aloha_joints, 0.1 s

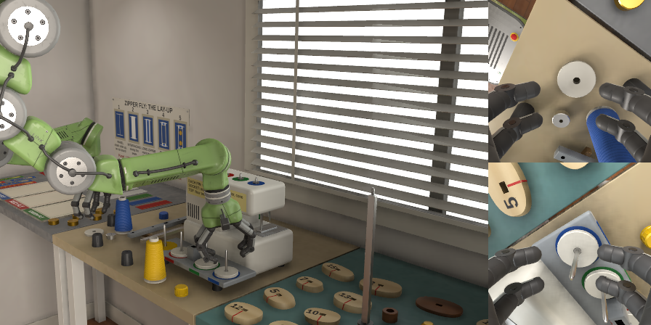R joints 19 -22 56 62 152 102 -19, 481 -318 89, 20 0 -98, -83 54 -17, 53, tips 18 -34 134, 18 35 135, -18 35 135, -18 -35 135. L joints 9 -18 43 71 140 118 -18, 437 250 65, 0 0 -100, 86 51 0, 56, tips 19 36 136, 18 -36 136, -18 -36 136, -18 36 136. Torso joints 831. Base. Camera -379 -1277 606, 67 71 -22, 73 -69 1
[0.149, -0.320, 0.758, 1.238, 2.452, 2.061, -0.307, 0.45, 0.019, 0.036, 0.136, 0.018, -0.036, 0.136, -0.018, -0.036, 0.136, -0.018, 0.036, 0.136, 0.337, -0.380, 0.971, 1.079, 2.659, 1.782, -0.326, 0.42, 0.018, -0.034, 0.134, 0.018, 0.035, 0.135, -0.018, 0.035, 0.135, -0.018, -0.035, 0.135, 0.831, 0.000, 0.000, 0.000]

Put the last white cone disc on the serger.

[0.165, -0.275, 0.715, 1.198, 2.477, 2.003, -0.305, 0.45, 0.019, 0.036, 0.136, 0.018, -0.037, 0.136, -0.018, -0.036, 0.136, -0.018, 0.037, 0.136, 0.391, -0.346, 1.047, 1.070, 2.591, 1.938, -0.301, 0.43, 0.018, -0.035, 0.135, 0.018, 0.035, 0.135, -0.018, 0.036, 0.135, -0.018, -0.034, 0.135, 0.831, 0.000, 0.000, 0.000]
